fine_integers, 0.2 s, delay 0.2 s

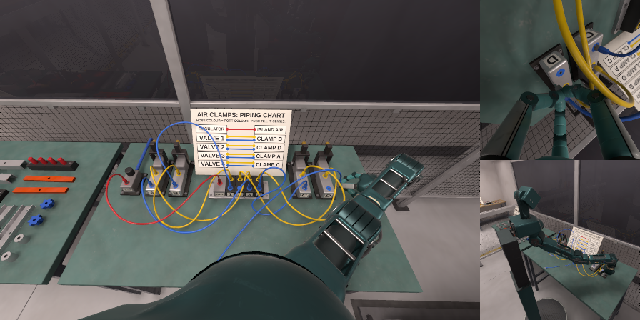R 584 -284 101, 44 48 -76, 50 56 65, 0, tips 0 1 147, 10 6 150, -10 6 151. Base. Head 13 51. Camera 104 17 750, 61 14 -78, 22 -97 0
58435,-28438,10095,9776,25428,9430,0,0,64,14700,1020,589,15028,-972,561,15069,0,0,0,2255,8888

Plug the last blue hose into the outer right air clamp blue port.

57967,-26736,9854,10208,24905,10089,3351,0,2092,13041,-2307,-1369,11948,2386,-1415,11871,1,-1,0,2267,8888
